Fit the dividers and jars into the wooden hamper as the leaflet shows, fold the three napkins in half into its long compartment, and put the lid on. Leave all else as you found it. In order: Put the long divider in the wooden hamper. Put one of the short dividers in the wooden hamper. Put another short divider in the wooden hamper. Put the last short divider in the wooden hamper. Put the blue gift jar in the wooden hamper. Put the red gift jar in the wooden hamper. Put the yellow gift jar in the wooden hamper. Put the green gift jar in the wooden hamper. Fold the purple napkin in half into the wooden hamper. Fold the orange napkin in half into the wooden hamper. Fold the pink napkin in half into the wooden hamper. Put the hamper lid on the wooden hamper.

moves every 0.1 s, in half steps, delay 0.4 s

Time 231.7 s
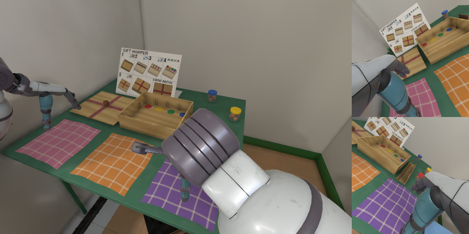C537 R515602322500600501529499596119t521486652i530630654m506630655e580598221 L393603386500600500472500404119t521514652i530370654m506370654e322637326

hold
B501497500
B504491500
B509483500
B513475500
B516469500
B516467500
B515470500
B512475500
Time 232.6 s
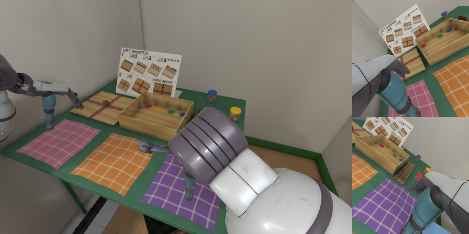C537 R519602323500600501529499596119t521486652i530630654m506630655e583598221 L397603386500600501472501404119t521514652i530370654m506370654e325637326

B509483500
hold
hold
hold
hold
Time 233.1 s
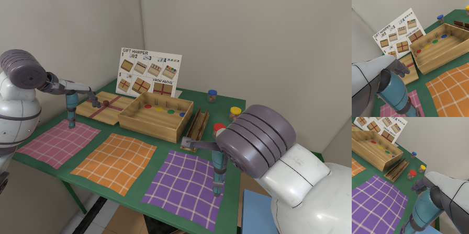C537 R536602325500600501529499596119t521486652i530630654m506630655e600598224 L414603389500600500472500404119t521514652i530370654m506370654e342637329

hold
hold
hold
hold
hold
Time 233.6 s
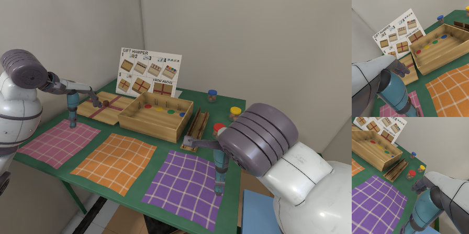C537 R536602326500600501529499596119t521486652i530630654m506630655e601598225 L414603389500600500472500404119t521514652i530370654m506370654e343637330

R500492500e497500504 L500492500e502494499
R499478498e494496506 L499478498e503482498
R499462498e492484507 L499460498e506466494
R498450497502500499500e491472505 L498448497502500499500e507454492
R499442498e490464506 L501440497e508446493
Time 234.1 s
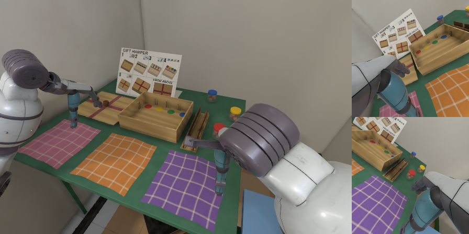C537 R537602326500600501529499596119t521486652i530630654m506630655e602598225 L415603389500600500472500404119t521514652i530370654m506370654e344637330

R500444500e491462505 L502444499e506448494
R501452502e492462502 L503452501e506452494
R501458502e493462499 L501458502e505456493
R500458500e495462498 L500458500e502456492
R500456500e495462498 L499458498e502456492
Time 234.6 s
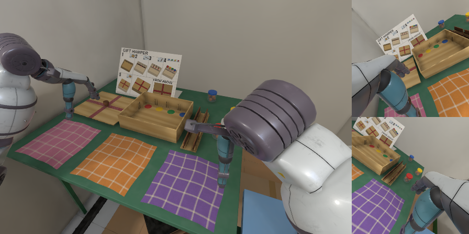C537 R536592325500600502529498596119t521486652i530630654m506630655e600593226 L414593389501600501472501404119t521514652i530370654m506370654e345628329

R500458500e495462498 L500458500e502458492
R501458502e495460498 L501456502e505456493
R501458502e495460498 L499456503e504454495
R500458500e496462500 L498458501e504458495
R500460500e496464500 L500462500e506462494
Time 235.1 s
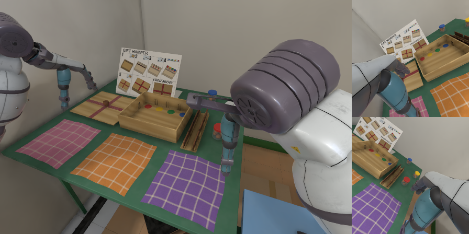C537 R536579325500600502529498596119t521486652i530630654m506630655e598583226 L415580389500600501472501404119t521514652i530370654m506370654e346616327

R500466500e496466497 L501468502e505466493
R501478502498500501500e496474497 L501480502e505474493
R501494502 L500494500498500501500e504490495
hold
L501500502
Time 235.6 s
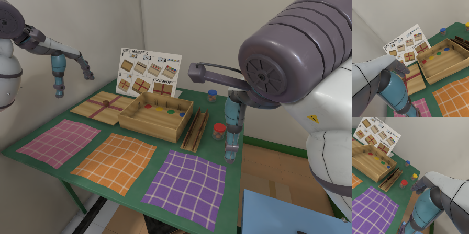C537 R537569326500600501529498596119t521486652i530630654m506630655e597574226 L415570389500600501472501404119t521514652i530370654m506370654e347605326

R500496500
hold
hold
B503501500
L500500500 B511502500
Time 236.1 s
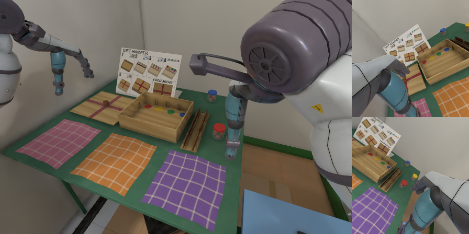C537 R537568326500600501529500596119t521486652i530630654m506630655e596571226 L415569389500600500471500404119t521514652i530370654m506370654e348603325

B522504500
B535506500
B546508500
B555510500
B561511500
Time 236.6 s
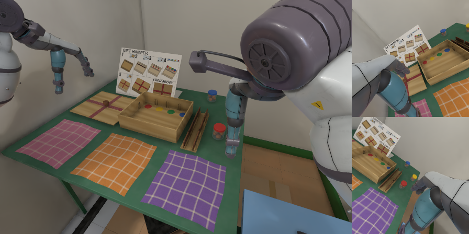C537 R537566327500600501529499596119t521486652i530630654m506630655e597571227 L415568391500600501471501404119t521514652i530370654m506370654e348602326

B567512499
B570512499
B571513500
B570513500
B567512500
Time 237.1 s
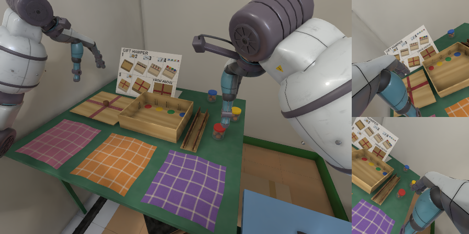C537 R540567354500600501529499596119t521486652i530630654m506630655e599571250 L418568417500600500472500404119t521514652i530370654m506370654e351603349

B562511500
B555510500
B547508500
B537506500
B525505500
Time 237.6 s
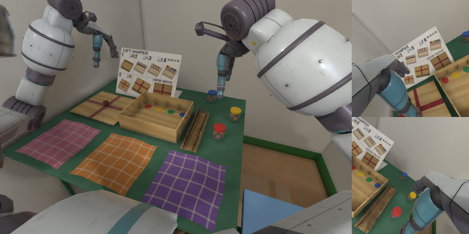C537 R544567389500600501529500596119t521486652i530630654m506630655e604571285 L423569453500600500471500404119t521514652i530370654m506370654e356602385

B513503499
hold
hold
hold
hold
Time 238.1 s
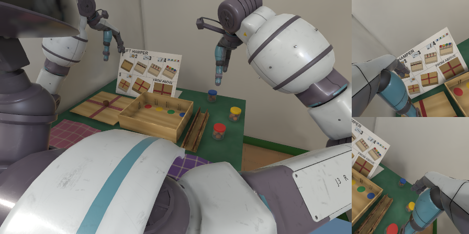C537 R547568409500600500529500596119t521486652i530630654m506630655e606571308 L425569472500600500471500404119t521514652i530370654m506370654e358602407

hold
hold
hold
hold
R502500499 L505502497500502500500t500498501i500502501m500502500e493496499
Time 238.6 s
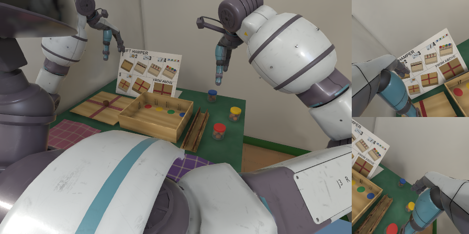C537 R547567408500600501529499596119t521486652i530630654m506630655e606571308 L425568472500600500471500404119t521514652i530370654m506370654e359602408

R506502499 L512504493500506500500t500495501i500505501m500506500e486492499
R512504498 L524508486500512500500t500492501i500508501m500509500e480488497
R518502495 L537510479500518500500t500491501i500509500m500510500e476484498
R521502493 L544514473500524500500t500490500i500510500m500510500e469478497
R523504492 L550516470499528498500t500489500i500510500m500510500e464472497
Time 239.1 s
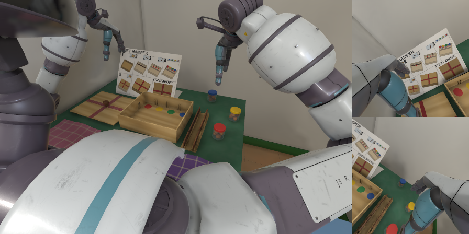C537 R547567409500600501529499596119t521486652i530630654m506630655e606571308 L426569472500600500470500404119t522512652i530372654m506371654e358602408

R524506493 L554518470499528498500t500489500i500510500m500511500e464468497
R524506493 L554516470499528498500t500490500i500510500m500511500e479478500
R526506492 L553518468499528498500t500489500i500510500m500511500e501498502
R526506492 L556518469498530497500t500490500i500511500m500511500
R526504492 L557518470498530497500t500490500i500511500m500511500
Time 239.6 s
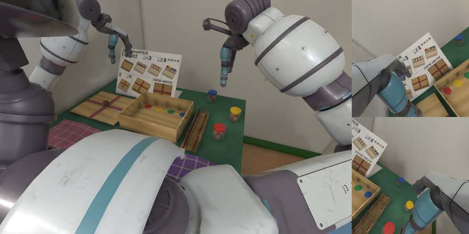C537 R552568407500600501529499596119t521486652i530630654m506630655e608571304 L436572467499600501453500412089t522496653i530388655m506387654e352597407

R524504493 L554518470499528498500t500491500i500511500m500511500
R526504492 L554516470499528498500t500491500i500511500m500511500
R526506492 L553516468500528500500t500491500i500511500m500510500
R526506492 L554516470500528500500t500490500i500511500m500510500
R524506493 L556518469499528498500t500490500i500506500m500505500
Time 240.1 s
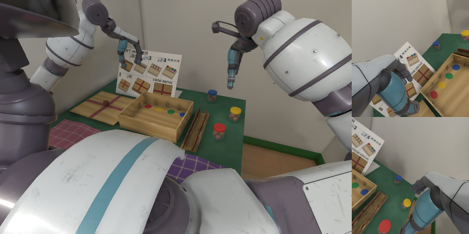C537 R558569406500600501529499596119t521486652i530630654m506630655e609571298 L449576460500600500435500424058t522482653i530404655m506403655e352596408

R526504492 L554518470499528498500t500489500i500506500m500505500
R526504492 L553518468499528498500t500496500m500505500
R526504492 L552516471500528500500t500496500
R526506492 L554516470500528500500t500495498i500505498m500502499
R526506492 L554516470500528500500t500498500i500501500m500501500
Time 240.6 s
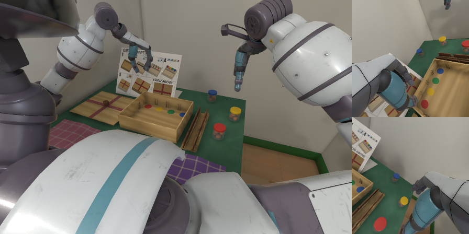C537 R564571404500600501529499596119t521486652i530630654m506630655e611571293 L462580452500600501418500442028t522468654i530420655m506419655e360600410

R524506493 L555516467497528499500i500499500
R524504493 L554518470497528499500
R525504491 L554518470500528500500
R525504491 L556520469500528500500
R526504492 L556522466500528500500
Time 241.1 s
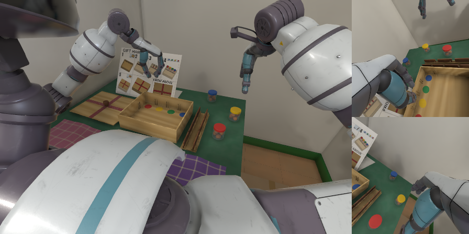C537 R571572402500600501529499596119t521486652i530630654m506630655e612571287 L477584444500600501406500466015t522460653i530425654m506424654e370603411

R526506492 L560526464499528498500
R526506492 L560530464499528498500
R524506493 L562534463499528498500
R526504492 L560536464500526500500
R526504492 L558540465500524500500
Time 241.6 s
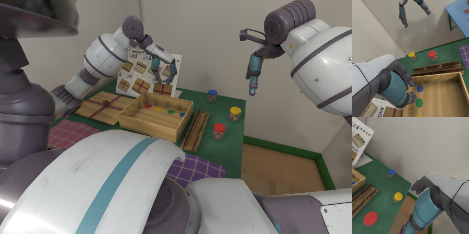C537 R577573400500600501529499596119t521486652i530630654m506630655e612571282 L491590436499600500401499490016t522460654i530424655m506424655e381605412

R526504492 L557540463500522500500
R524506493 L556544464500520500500
R526506492 L556544464499518498500
R526506492 L556548464499518498500
R526504492 L552546466500518500500
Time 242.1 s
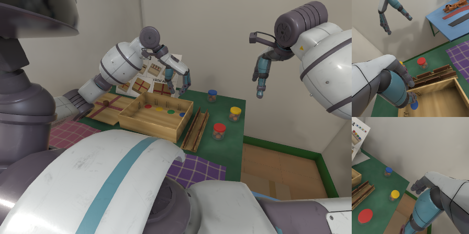C537 R584574399500600501529499596119t521486652i530630654m506630655e613571276 L507599427500600500401500513016t522460654i530424655m506424655e393609411

R519504494498500501500 L547538469502516499500
R516502496 L536530478502512499500
R510502497 L523522484499508498500
R508502498 L514514492499506498500
L507506496
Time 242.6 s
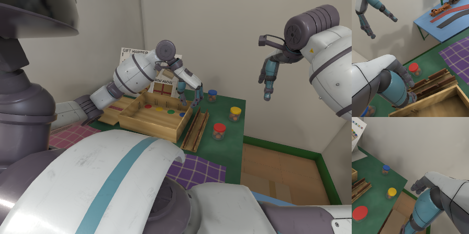C537 R590576397500600501529499596119t521486652i530630654m506630655e613570272 L521610419499600500404499529016t522460654i530424655m506424655e404614408

hold
hold
hold
Le490482510
Le475462521
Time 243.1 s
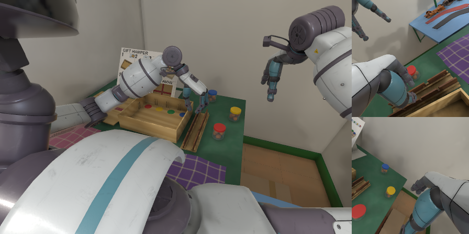C537 R592576396500600500529500596119t521486652i530630654m506630655e613570270 L526614416500600500406500535016t522460654i530424655m506424655e409616406

Le466446529
Le466442529
Le467442528
R500500500 Le473450522
hold
L500500500
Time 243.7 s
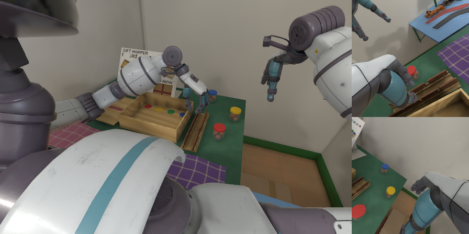C537 R592576396500600500529500596119t521486652i530630654m506630655e613569270 L526614416500600500406500534016t522460654i530424655m506424655e404610410

L499502498498500501500
L500500500
hold
Lt500499500
L500502500t500497500i500503500m500503500
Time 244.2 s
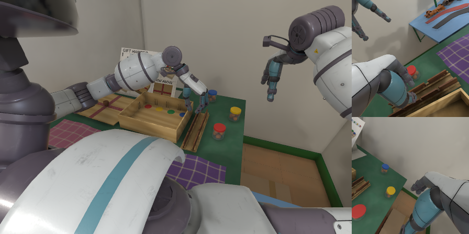C537 R592576396500600500529500596119t521486652i530630654m506630655e613570270 L526614416500600500406500534016t522460654i530424655m506424655e399601414

L501508502t500495499m500502500
L503518505501500502500t501488497i500507498m500504499
L506528510502500503500t500499500i500501500m500501500
L508536514502500503500t499503501
L509542516502500503500i500498501
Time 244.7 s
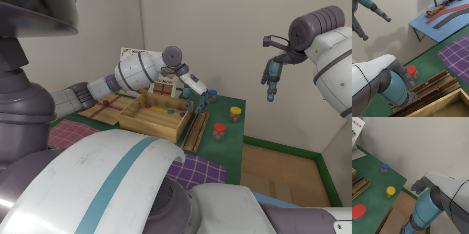C537 R592576396500600500529500596119t521486652i530630654m506630655e613570270 L526614416500600500406500534013t522459654i530425655m506426655e399601414

L509542516502500503500
L507536512502500503500
L506526510
L504516507501500502500
hold
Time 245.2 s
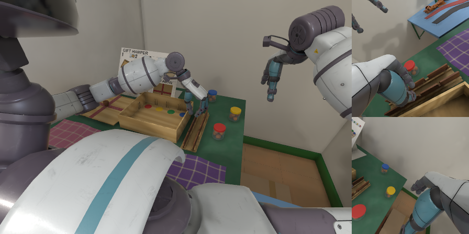C537 R592576396500600500529500596119t521486652i530630654m506630655e613570270 L527621419497600501406497534009t521456653i530427654m506427655e401603413

L501502502
hold
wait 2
L500502500
L500504500
L500508500
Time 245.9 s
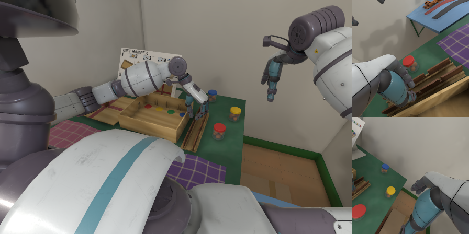C537 R592576396500600500529500596119t521486652i530630654m506630655e613570270 L528627421495600501406495534010t521457653i530427655m506427655e403604412

L498510501
L498514501
L500516500
L499518498
L499518498
L498516501e496502500
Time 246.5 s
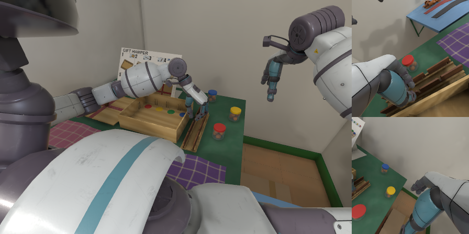C537 R592576396500600500529500596119t521486652i530630654m506630655e613570270 L528629421495600501406495534010t521457653i530427655m506427655e402605412

L498512501
L498508501
hold
hold
Lt500498500i500501500m500502500
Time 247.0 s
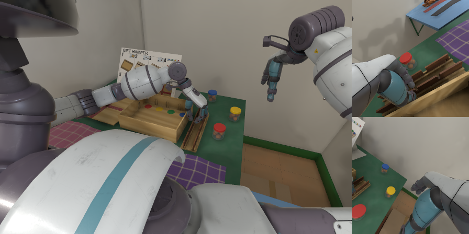C537 R592576396500600500529500596119t521486652i530630654m506630655e613570270 L528633421495600501406495534009t521457653i530427655m506427655e402607411

Lt500495500i500505500m500505500
Lt500495500m500505500
Lt500495500i500505500m500505500
Lt501495498i500503499m500502499
Lt502485494i500509496m500505497
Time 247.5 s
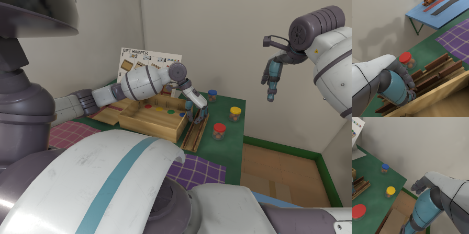C537 R592576396500600500529500596119t521486652i530630654m506630655e613570270 L528634421495600502406494534007t521455653i530428655m506428655e402607411

Lt503476490i499514494m500508496
Lt503473489i499516493m501509495
L500500500
Li500516493
Lt503475490
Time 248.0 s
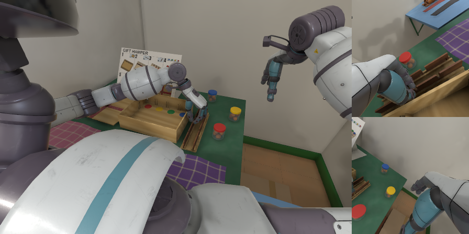C537 R592576396500600500529500596119t521486652i530630654m506630655e613570270 L528634421495600501406495535000t521452653i530432654m506431655e401607411

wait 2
L500496500
L500494500
L500488500
L500486500
L500482500
L500480500
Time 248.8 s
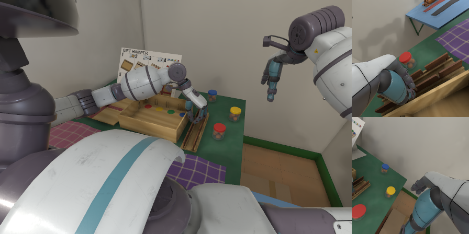C537 R592576396500600500529500596119t521486652i530630654m506630655e613570270 L528634421495600501406495534000t521451653i530432654m506431654e401607411

L500472500
L500466500
L500460500
L500458500
L500454500
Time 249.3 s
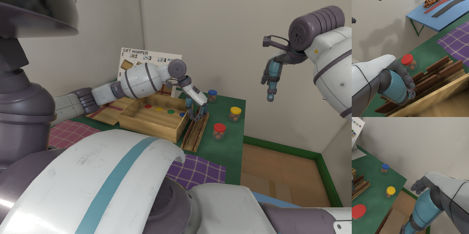C537 R592576396500600500529500596119t521486652i530630654m506630655e613570270 L528629421495600502406495534000t521451653i530432654m506431654e402605412

L500452500
L500452500
L500456500e505470509
L500464500
L500470500
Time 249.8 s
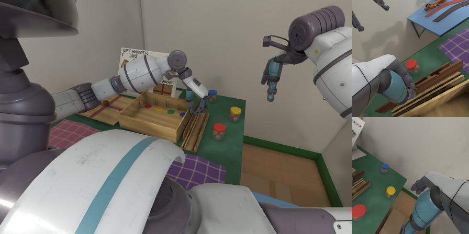C537 R592576396500600500529500596119t521486652i530630654m506630655e613570270 L528620421495600502406495534000t521451653i530432654m506431654e403601413

L500480500
L500486500
hold
hold
hold
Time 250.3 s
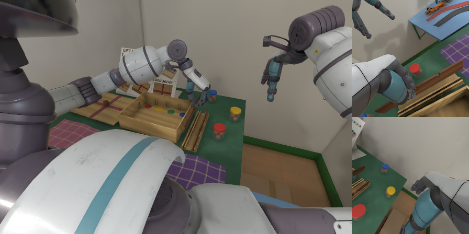C537 R592576396500600500529500596119t521486652i530630654m506630655e613570270 L528610421495600501406495534000t521451653i530432654m506431654e404595415

L497500504500496500500
L492500507500490500500
L484500512500482500500
L474500515500476500500
L465500520500470500500
L462500522500464500500
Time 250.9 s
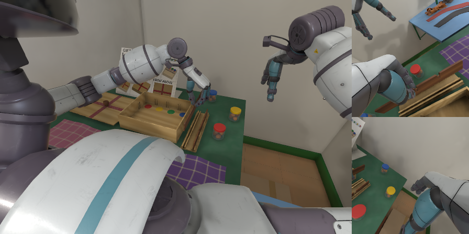C537 R592576396500600500529500596119t521486652i530630654m506630655e613570270 L527608421495600501406495534000t521451653i530432654m506431654e404594415

L461502524500462500500
L461502524500462500500
L461502524500462500500
L461500524501462502500
L461500524501462502500e456494500
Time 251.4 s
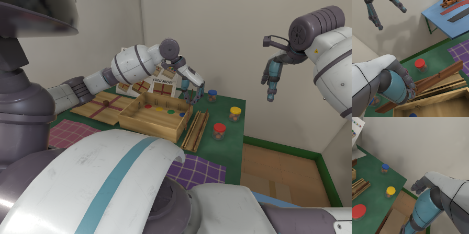C537 R592576396500600500529500596119t521486652i530630654m506630655e613570270 L521608425495600500401495512000t521451653i530432654m506431654e395595416

L461500524500462500500e456492500
L461500524500464500500
L461502524500464500500
L461500524501462502500
L461502524501462502500
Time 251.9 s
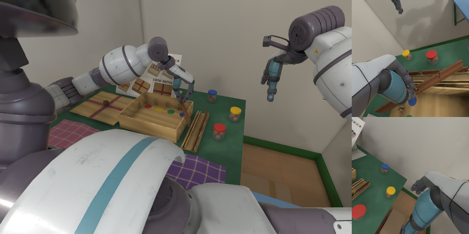C537 R592576396499600500529500596119t521486652i530630654m506630655e613569270 L511609431495600498402495479000t521451653i530432654m506431654e384595415

L463500523501462502500
L461502524500462500500
L463500523500462500500
L461502524501462502500
L461500524501462502500
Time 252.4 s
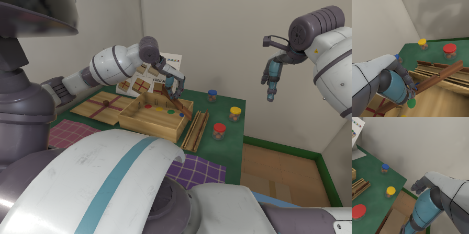C537 R592576396500600500529500596119t521486652i530630654m506630655e613570270 L502609436496600497413495451000t521451653i530432654m506431654e375595414

L461502524501462502500
L461502524501462502500
L463502523501464502500e486492499
L468504520500468500500
L475508516500476500500
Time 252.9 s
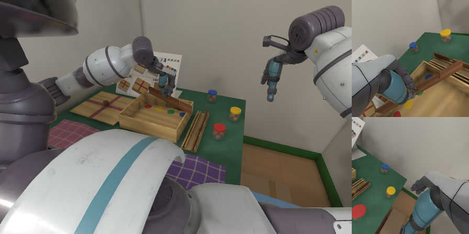C537 R592576396500600500529500596119t521486652i530630654m506630655e613570270 L491609443497600496436495423000t521451653i530432654m506431654e369595413

L486516508501486502500
L495516503501494502500
L500512500
hold
hold
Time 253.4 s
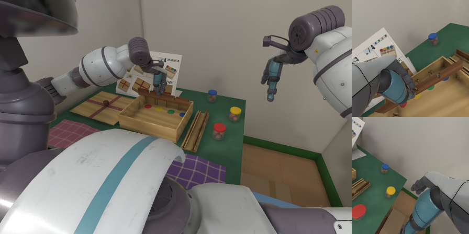C537 R592576396500600500529500596119t521486652i530630654m506630655e613569270 L482610448499600495461495408000t521451653i530432654m506431654e365595412

hold
L500502500504500500500
L500502500507498501500
L500506500508498502500
L501506502505500504500
L501508502
